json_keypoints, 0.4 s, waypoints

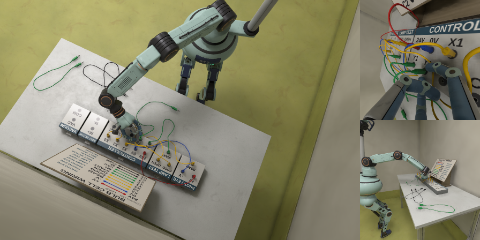R 574 -331 80, 52 62 -59, -40 -44 -81, 34, tips 0 28 103, 19 11 146, -19 16 148. Base. Camera 933 -253 1531, -31 8 -95, -9 99 11
{"arm": {"points": [511.8, -405.4, 150.8, 584.8, -319.7, 101.4, 563.4, -343.1, 58.2], "thumb": [0.0, 28.0, 102.5], "index": [19.0, 11.1, 146.1], "middle": [-18.6, 15.8, 148.0]}, "base": [0.0, 0.0, 0.000]}

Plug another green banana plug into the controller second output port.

{"arm": {"points": [518.2, -397.7, 159.8, 591.2, -311.9, 110.5, 569.8, -335.5, 67.1], "index": [19.4, 11.5, 146.1], "middle": [-20.3, 11.6, 146.4]}, "base": [-0.1, 0.1, 0.000]}
